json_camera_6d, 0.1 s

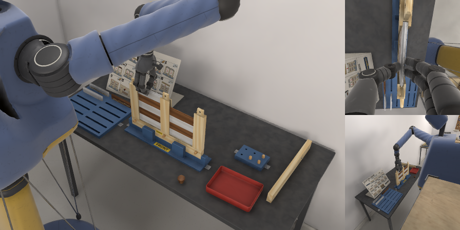R -122 -120 1795, -5 81 59, -60 45 -66, 5, tips 0 -14 176, 15 13 178, -15 13 178. Base. Camera 1331, 0 -77 -64
{"arm": {"position": [-0.122, -0.120, 1.795], "rotation": [0.797, 0.383, -0.466, -0.602, 0.445, -0.663], "gripper": 0.005, "thumb": [0.000, -0.014, 0.176], "index": [0.015, 0.013, 0.178], "middle": [-0.015, 0.013, 0.178]}, "base": [0.000, 0.000, 0.000]}

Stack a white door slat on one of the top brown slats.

{"arm": {"position": [-0.122, -0.120, 1.795], "rotation": [0.797, 0.382, -0.467, -0.602, 0.445, -0.663], "gripper": 0.000, "thumb": [0.000, -0.006, 0.173], "index": [0.015, 0.008, 0.176], "middle": [-0.015, 0.007, 0.176]}, "base": [0.000, 0.000, 0.000]}
